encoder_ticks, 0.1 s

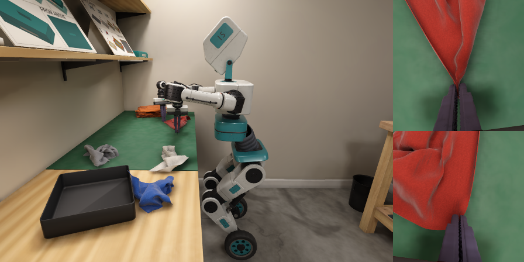R joints 81 42 -72 82 -89 99 -83, 516 -233 15, -7 13 -99, 84 54 1, 2. L joints 101 22 -98 111 -83 75 11, 377 5 14, 3 -14 -99, -98 -21 0, 6. Torso joints 223. Base. Camera 172 1336 443, 6 -95 -31, -100 -7 2
2973,2528,1226,2984,1031,3176,1108,2,3201,2299,936,3316,1103,2897,2169,6,223,0,0,2048

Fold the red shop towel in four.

2973,2527,1226,2980,1032,3180,1106,0,3201,2298,935,3314,1104,2898,2168,7,222,0,0,2048
